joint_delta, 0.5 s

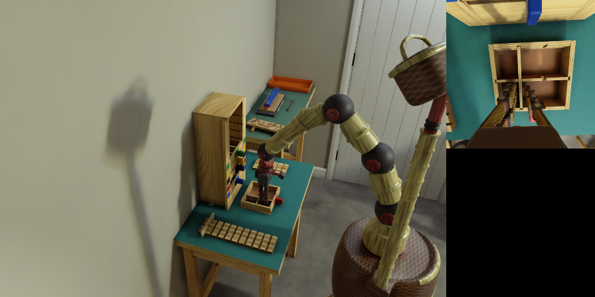R joints -2 25 13 104 0 38 -14, 586 22 35, -1 0 -100, 28 -96 0, 19. Torso joints 70. Base. Camera -131 1192 1268, 53 -64 -56, -78 -62 -3

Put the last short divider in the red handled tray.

R495480489500503530518500 B500500500
